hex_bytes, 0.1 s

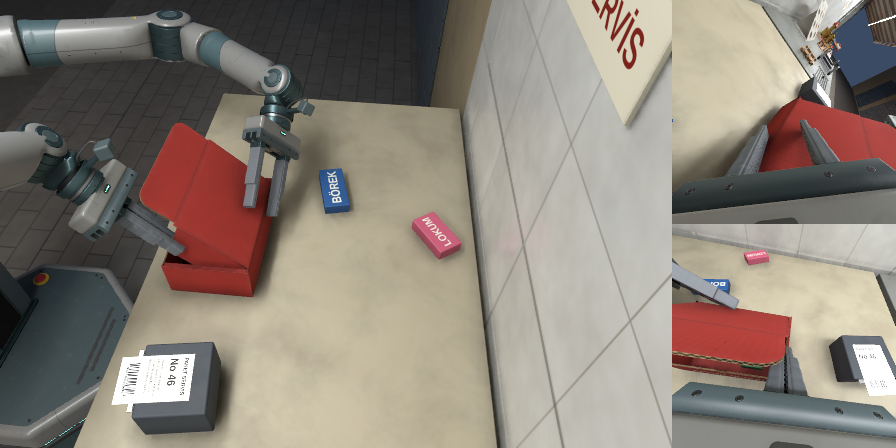R -272 685 546, 65 76 -6, -9 -1 -100, 2. L -139 721 676, -13 50 -86, -52 -77 -37, 60. Base. Camera 815, 1 75 66, 100 -1 0

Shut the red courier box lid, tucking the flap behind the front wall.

800800800807805804D3980080080080080080088B800800800
